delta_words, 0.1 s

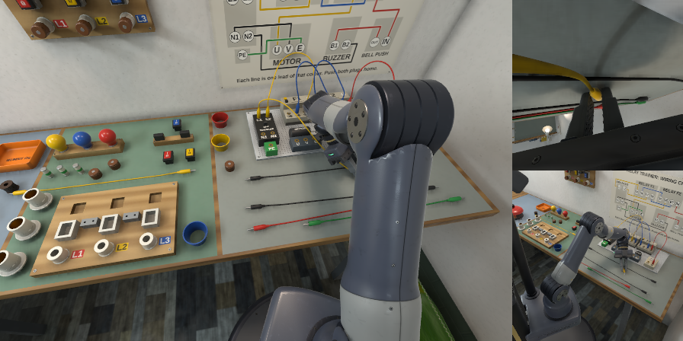R 298 530 404, 59 64 -49, 64 0 77, 14. Base. Head 20 52. Camera 545, 0 79 61, 100 0 0

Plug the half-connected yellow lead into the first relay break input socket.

R down 1 tipaway 0 close 14 B500500500
